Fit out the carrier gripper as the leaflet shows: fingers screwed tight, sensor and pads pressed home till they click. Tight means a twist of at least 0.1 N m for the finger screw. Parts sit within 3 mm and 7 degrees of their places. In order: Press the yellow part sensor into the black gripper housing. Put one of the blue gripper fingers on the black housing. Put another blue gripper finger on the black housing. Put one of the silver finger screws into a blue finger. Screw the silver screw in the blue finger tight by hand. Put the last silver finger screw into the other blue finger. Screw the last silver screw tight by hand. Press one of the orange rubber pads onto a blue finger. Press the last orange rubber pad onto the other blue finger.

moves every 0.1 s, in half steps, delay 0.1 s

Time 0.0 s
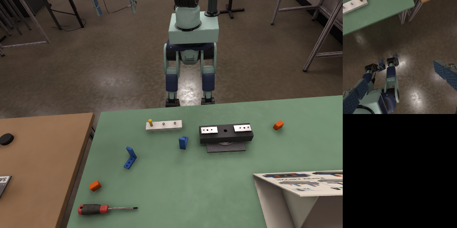C550 R435583458500600500400500509138e504504511

hold
B504498501
B513493504
B525486507
B536479511
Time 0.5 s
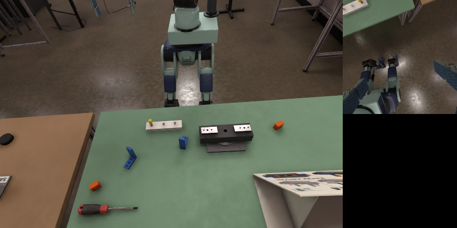C550 R433583455500600500400500508138e503504509

B544475513
B550472515
B553471515
B551472515
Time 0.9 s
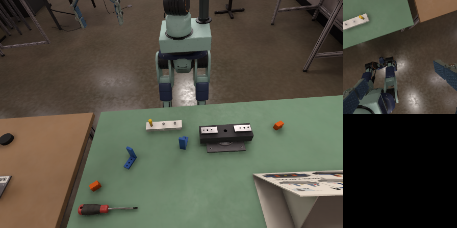C550 R422583429500600500400500504138e488504486

B545475513
B538478512
B528484508
B516491505
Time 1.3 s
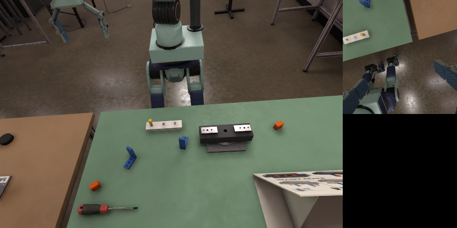C550 R414584410500600501400500500138e479504471

hold
hold
hold
hold
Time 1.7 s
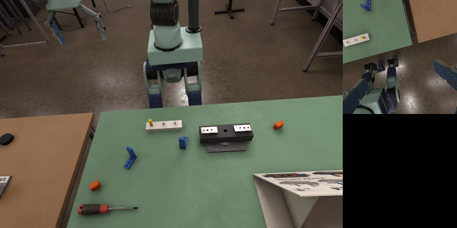C550 R414583408500600500400500500138e477504467

hold
hold
R521530486500502500500
R542562470500504500460
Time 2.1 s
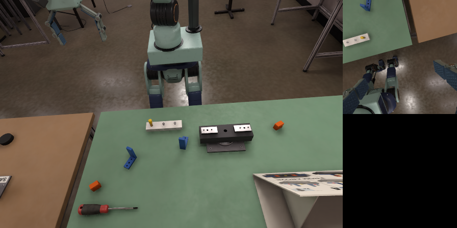C550 R414584408500600500400500500138e477504467

R560586461500504500460
R566594457499502502460
R567598456499504502460
R568600454498504499460
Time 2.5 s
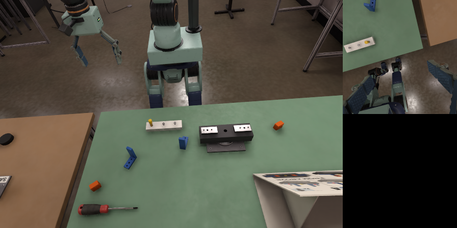C550 R429606398499600501400499503105e478504463

R568600454498504499460
R570600455498504499460
R570598455498502499463
R570600455498502499500
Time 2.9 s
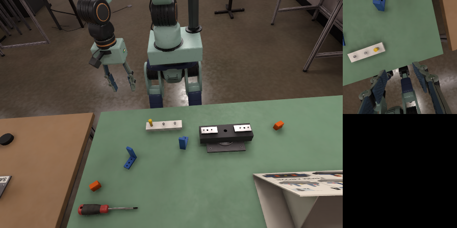C550 R442625389500600501400500506054e478505454

R568598454498504499500
R566596455498504499500
R555580463498504499500
R541558472498504499500
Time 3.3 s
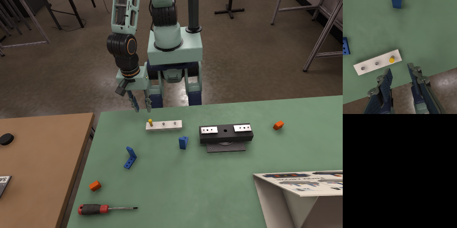C550 R457648378500600501400500509039e480513433

R523530485
hold
R500500500
hold
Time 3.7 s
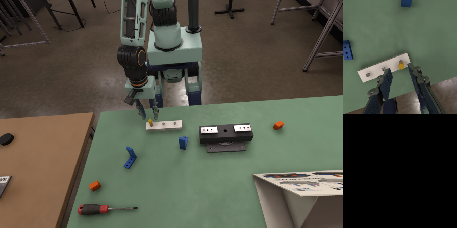C550 R460652376500600500400500510039e481515429

R498504499
R498520499
R496538500
R494544499
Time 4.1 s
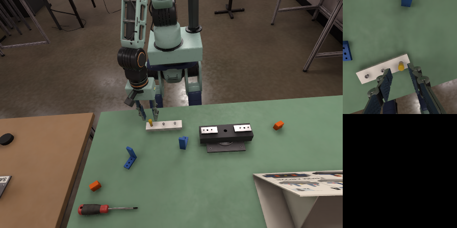C550 R460655376500600500400500510039e480515428

R494538499
R498522499
hold
hold
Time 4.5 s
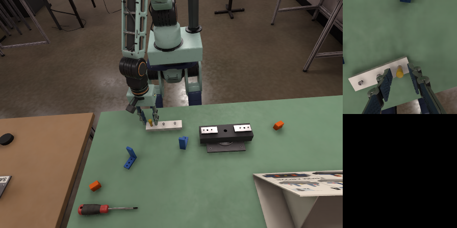C550 R459662376500600500400500510039e479519422

R500500500500500500461
hold
hold
hold
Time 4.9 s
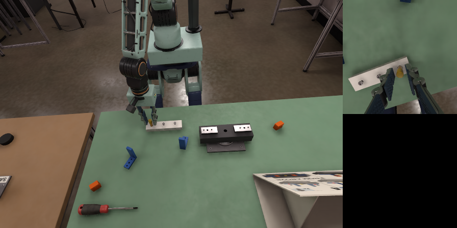C550 R459662376500600500400500510015e479519422

hold
hold
hold
hold
R513470496
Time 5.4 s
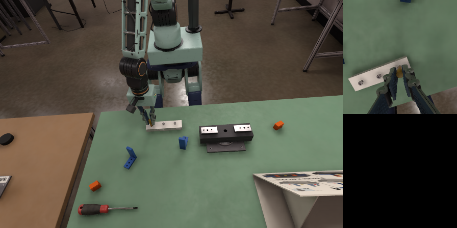C550 R459662376500600500400500510013e479519422

R533444492500498500500
R571442484500496500500
R594458478
R606468473500496500500
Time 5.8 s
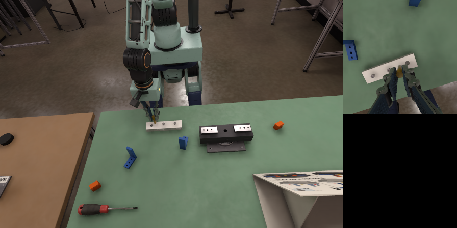C550 R467653374500600500400500509013e483515428

R610472473
R615474473500496500500
R615474473501496498500
R612474474501496498500
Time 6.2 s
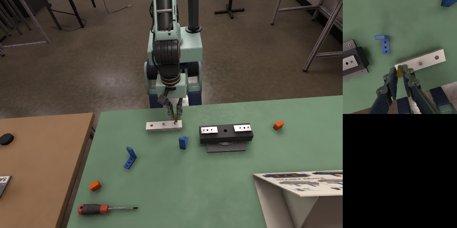C550 R491646368499600500400499506013e493514431

R610474473
R613476472500496500500
R612480474
R612492474499496497500
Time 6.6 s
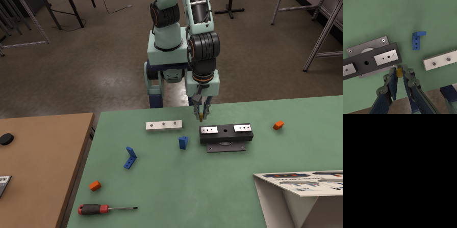C550 R515641362499600501400499503013e502517430

R604506477499496497500
R566530484e540528478
R531544491
R508532497
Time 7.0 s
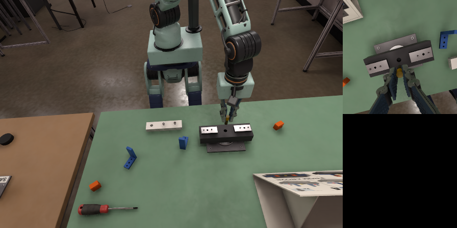C550 R536642357499600501400499501013e512523425

hold
hold
R498500499500498500500
R498500499
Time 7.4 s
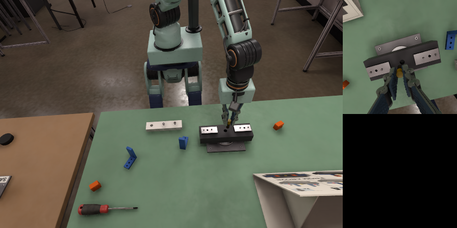C550 R537646357500600500400500501013e513524423

hold
hold
hold
R492506494
R486512488
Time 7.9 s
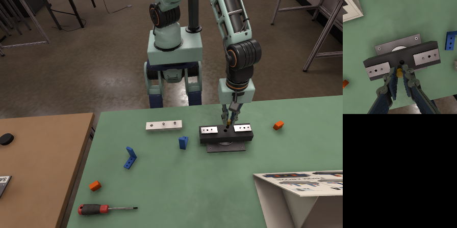C550 R537646357500600500400500500013e513524423

R489512490
R497510496
R500510500
R500512500
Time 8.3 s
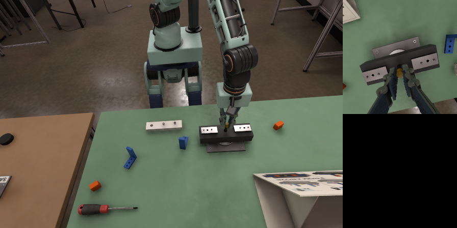C550 R535649355500600501400500500013e513526421

hold
R500502500
hold
hold
R500508500
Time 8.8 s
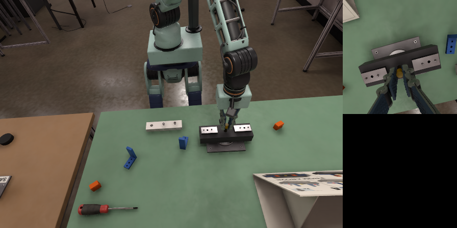C550 R535650355500600500400500500013e513526421

R500518500
R500524500
R500522500
R499514502
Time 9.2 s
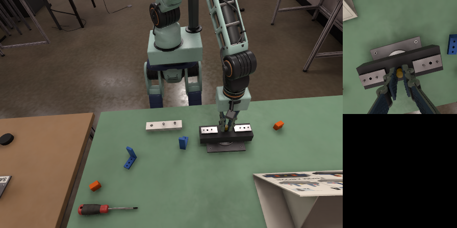C550 R535653355500600501400500500013e514528419

R500514500
hold
hold
R500506500
R499498502
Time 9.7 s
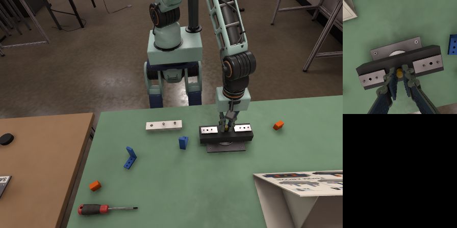C550 R535653355500600500400500500013e514528419

hold
R500496500500500500500
hold
hold
R500496500500500500518
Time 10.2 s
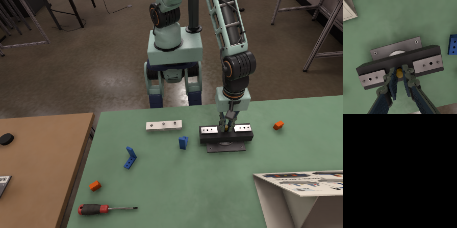C550 R535653355500600500400500500013e514527419

hold
hold
hold
R500502500
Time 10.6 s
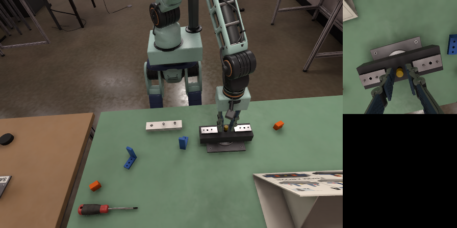C550 R535653355500600500400500500032e513527420

hold
R493484501500496500500
R481454497500490500500
R451446491500480500506
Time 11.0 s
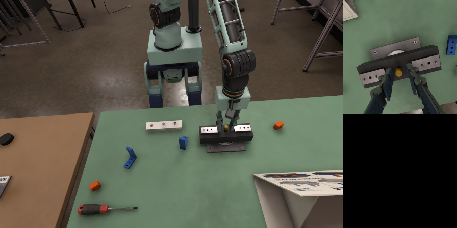C550 R534650355500600500400500498032e513526420

R409466485500470500500
R380490480500464500500
R372502478500462500496
R376506480500462500500
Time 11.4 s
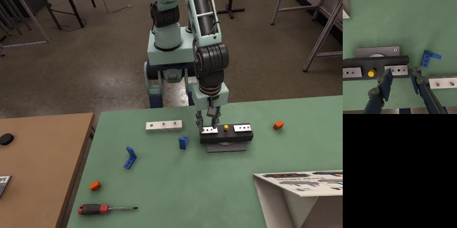C550 R513644352500600500403500475037e502522422

R374508479501462503500
R376506480501462503500
R376506480500462500500
R374506479500462500500
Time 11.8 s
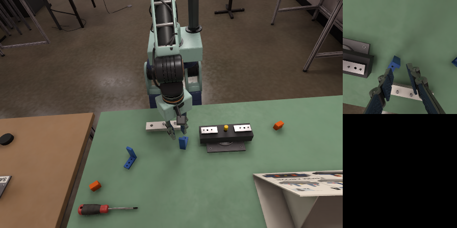C550 R486645347500600500414500448034e489522418

R374506479499462502500
R376506480499462502500
R376506480499462502500
R388508481500462500500
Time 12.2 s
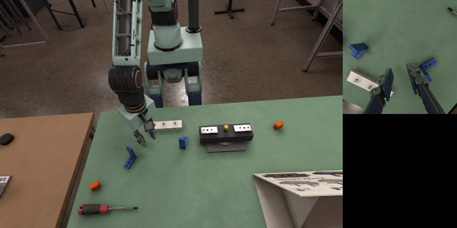C550 R455647342500600500436500424034e470527413

R415506486500462500500
R445502490497472501500
R478500495497486501500
R496500500499496502500
